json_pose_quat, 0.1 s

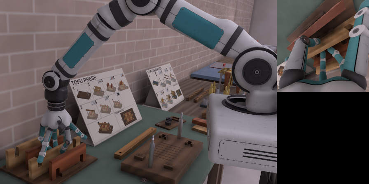R 667 -74 76, 0 0 -100, 95 -30 0, 31, tips 0 -24 146, 110 -36 132, 14 19 146, -13 19 146, -110 -36 132. Base. Camera 216 804 563, 18 -95 -26, -98 -21 7
{"arm": {"position": [0.667, -0.074, 0.076], "rotation": [0.000, 0.805, 0.593, -0.002], "gripper": 0.031, "thumb": [0.000, -0.024, 0.146], "index": [0.110, -0.036, 0.132], "middle": [0.014, 0.019, 0.146], "ring": [-0.013, 0.019, 0.146], "little": [-0.110, -0.036, 0.132]}, "base": [0.000, 0.000, 0.000]}

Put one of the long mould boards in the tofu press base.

{"arm": {"position": [0.667, -0.074, 0.073], "rotation": [0.001, 0.805, 0.593, -0.002], "gripper": 0.022, "thumb": [0.000, -0.019, 0.147], "index": [0.113, -0.037, 0.129], "middle": [0.010, 0.015, 0.147], "ring": [-0.010, 0.015, 0.147], "little": [-0.113, -0.037, 0.129]}}
